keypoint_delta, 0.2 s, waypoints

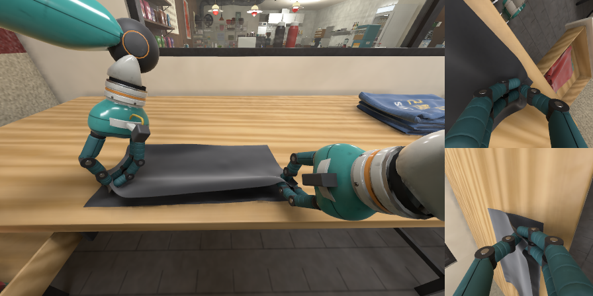R 127 217 203, -17 72 68, -1 69 -73, 0, tips 0 -4 146, 12 5 147, -12 5 149. L -214 214 207, -32 89 -33, -62 -46 -64, 0, tips 0 10 146, 12 -6 147, -12 -7 147. Base. Head 0 35. Camera 1059, 0 57 82, 100 0 0

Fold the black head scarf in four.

R498502500502498503501504496t500511495i500493497m500489495 L496506494498498497498499496t500488494i500509496m500509496 B500500500 E500499
